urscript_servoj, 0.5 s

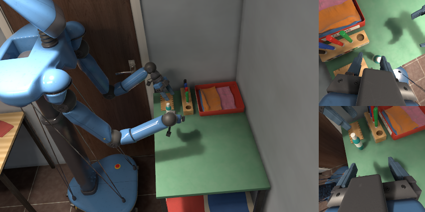R joints -6 20 89 43 -92 -64, 580 -9 928, 14 69 -71, 98 -19 0, 94. L joints 5 9 113 20 -96 -33, 560 182 938, 44 -30 -84, -57 -82 0, 53. Torso joints 677. Base. Camera 582 -1229 2217, -5 72 -69, 99 -4 -11
servoj([-0.1086, 0.3567, 1.5549, 0.7433, -1.6090, -1.1215]) # right
rq_move(1) # right
servoj([0.0880, 0.1581, 1.9737, 0.3476, -1.6693, -0.5777]) # left
rq_move(111) # left
set_torso([0.677])
set_base([0.000, 0.000, 0.0000])

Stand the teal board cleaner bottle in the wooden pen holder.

servoj([0.0296, 0.2159, 1.9358, 0.2990, -1.8220, -0.6441]) # left
rq_move(103) # left
